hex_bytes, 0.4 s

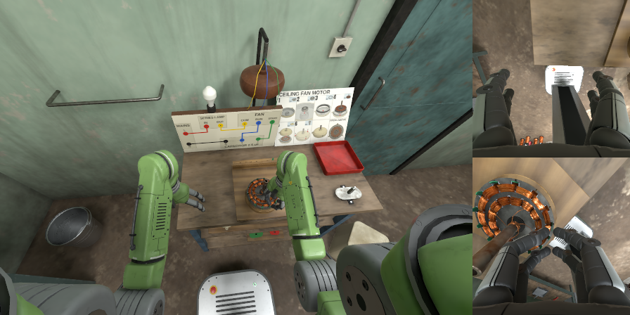R 157 720 310, -6 100 -5, 70 0 -72, 5, tips 19 -10 146, 18 11 146, -18 9 147, -18 -9 147. L -196 638 256, 0 100 0, 99 0 11, 126, tips 18 74 147, 18 -74 147, -18 -74 147, -18 74 147. Base. Camera 825, 0 80 60, 100 0 0

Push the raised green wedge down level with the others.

7FC80481A800800800FFC8008328078007BF8088007E9801800818801800800800800800800000800800800800800800800800800800800800800800800
